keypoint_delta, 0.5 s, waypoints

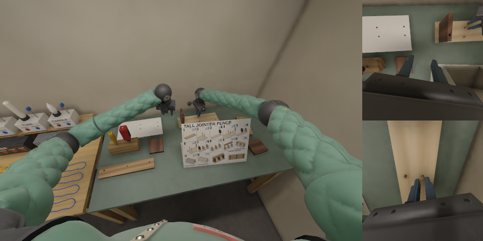R 142 801 797, 0 100 -1, -44 1 90, 13. L -87 616 624, 2 97 26, 100 0 -7, 45. Base. Camera 859, 0 74 67, 100 0 0

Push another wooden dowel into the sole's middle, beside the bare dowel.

R499502498496500516508500492 L500499500499500499499500499 B500500500
